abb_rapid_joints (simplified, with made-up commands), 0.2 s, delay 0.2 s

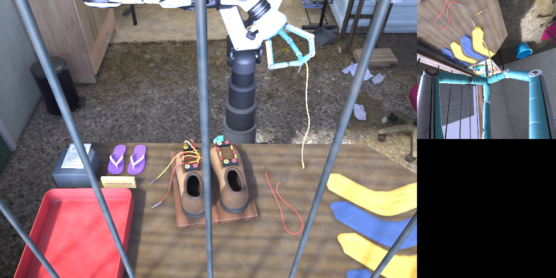R joints 122 44 -98 126 -84 46 157, 421 82 1212, 36 62 -70, -44 77 46, 0, tips 0 -3 166, 6 4 168, -5 4 165. Torso joints 398. Base. Camera 1241 -305 1835, -69 8 -72, 14 99 -2
MoveAbsJ [122.0,44.4,-98.5,125.9,-83.6,46.4,157.2], v10, fine, tool0;
g_MoveTo 0.0;
Set_thumb [0.0,-3.1,165.9];
Set_index [5.6,4.4,168.1];
Set_middle [-4.8,3.8,165.0];
Set_torso [398.4];
Set_base [0.0,0.0,0.0];

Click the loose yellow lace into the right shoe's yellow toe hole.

MoveAbsJ [115.0,56.7,-104.8,135.8,-94.5,42.4,155.2], v300, fine, tool0;
g_MoveTo 24.0;
Set_thumb [0.0,15.6,153.0];
Set_index [-19.4,-10.8,148.3];
Set_middle [16.9,-9.5,149.8];
Set_base [-0.1,0.0,0.0];
